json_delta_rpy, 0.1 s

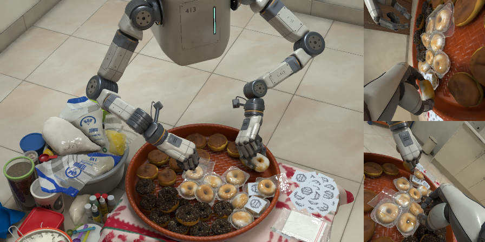R 444 -172 120, 9 14 -99, 57 81 17, 5, tips 15 32 124, 16 61 125, 6 44 74, -10 40 66, -21 39 60. L 461 48 83, 57 25 -78, -42 91 -1, 27, tips 16 -17 124, 15 -75 125, 6 -43 72, -10 -41 64, -21 -39 58. Camera 1648 -542 1472, -70 21 -68, 32 95 -4

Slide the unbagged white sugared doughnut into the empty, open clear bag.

{"left": {"position": {"x": -0.3, "y": -1.8, "z": 0.1}, "rotation": {"roll": 0.1, "pitch": -0.2, "yaw": -1.2}, "grip": 0.26}}
